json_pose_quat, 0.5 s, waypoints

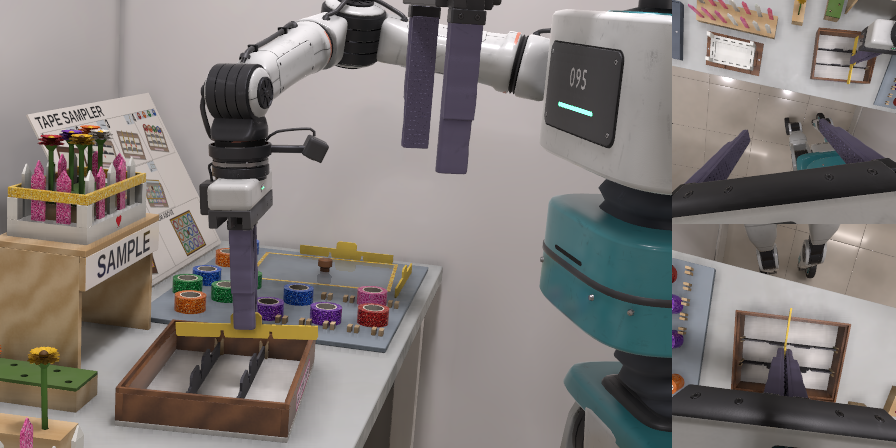R 481 -88 90, -8 1 -100, 26 97 -1, 2. L 345 187 336, 0 0 -100, 0 -100 0, 128. Camera 557 1064 458, -15 -97 -21, -99 14 6
{"right": {"position": [0.481, -0.088, 0.090], "rotation": [0.039, -0.129, -0.991, 0.000], "gripper": 0.002}, "left": {"position": [0.345, 0.187, 0.336], "rotation": [0.000, -1.000, -0.001, 0.000], "gripper": 0.128}}

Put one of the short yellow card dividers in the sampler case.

{"right": {"position": [0.507, -0.023, 0.080], "rotation": [0.045, -0.118, -0.992, -0.004], "gripper": 0.000}, "left": {"position": [0.345, 0.188, 0.336]}}
